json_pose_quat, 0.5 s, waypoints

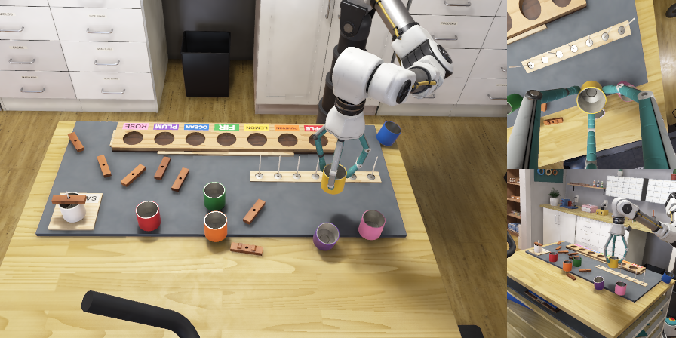R 282 -702 1006, 1 0 -100, 97 -24 1, 51, tips 0 -32 199, 28 16 199, -28 16 199. Base. Camera 533 -1451 1818, -37 58 -72, 82 57 3
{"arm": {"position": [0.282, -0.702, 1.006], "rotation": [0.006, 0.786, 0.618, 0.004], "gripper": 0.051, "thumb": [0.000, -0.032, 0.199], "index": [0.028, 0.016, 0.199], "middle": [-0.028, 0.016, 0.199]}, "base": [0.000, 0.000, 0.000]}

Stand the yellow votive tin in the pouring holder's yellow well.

{"arm": {"position": [0.148, -0.654, 1.007], "rotation": [0.000, 0.786, 0.619, 0.000], "gripper": 0.036, "thumb": [0.000, -0.028, 0.198], "index": [0.023, 0.013, 0.198], "middle": [-0.023, 0.013, 0.198]}}
